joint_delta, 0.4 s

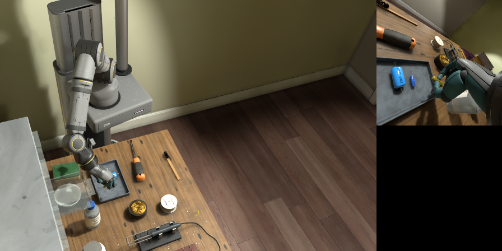R joints 38 29 0 100 53 47 -105, 485 -199 917, 6 0 -100, 87 49 5, 0, tips 15 29 90, 16 46 92, 5 38 54. Torso joints 535. Camera 1232 -523 2191, -50 44 -75, 56 82 11

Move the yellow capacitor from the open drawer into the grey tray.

R512545518515540449448501t501504498i501496498m500500500
